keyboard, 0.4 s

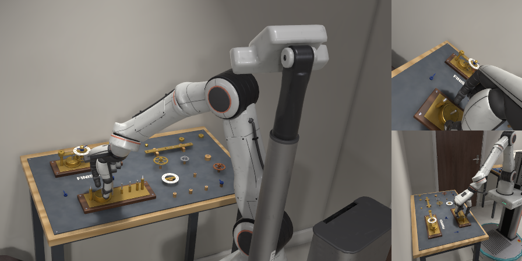R -222 1011 1385, -1 100 0, -51 0 86, 27, tips 21 33 176, 21 98 178, 9 64 89, -14 61 79, -31 59 72. Base. Camera 1067, 4 49 87, 100 -8 0

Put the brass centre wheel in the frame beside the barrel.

> d35 r51 w41 q1 z11 thumb 0 -7 0 index 0 9 0 middle 0 -3 12 ring 0 -2 8 little 0 -2 5
